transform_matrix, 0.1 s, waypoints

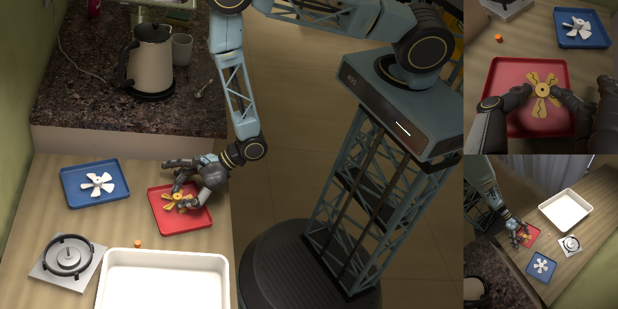R 592 -161 834, 68 -13 -72, -16 -99 3, 32, tips 0 -29 176, 30 110 168, 0 27 177, -30 110 168. Camera 1074 685 1974, -44 -58 -69, -87 47 16
matrix: 0.714 -0.157 0.683 0.592 -0.090 -0.987 -0.132 -0.161 0.694 0.033 -0.719 0.834; gripper: 0.032; thumb: 0.000 -0.029 0.176; index: 0.030 0.110 0.168; middle: 0.000 0.027 0.177; ring: -0.030 0.110 0.168

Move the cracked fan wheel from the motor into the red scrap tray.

matrix: 0.715 -0.157 0.682 0.593 -0.091 -0.987 -0.132 -0.162 0.694 0.032 -0.720 0.834; gripper: 0.040; thumb: 0.000 -0.032 0.176; middle: 0.000 0.032 0.178
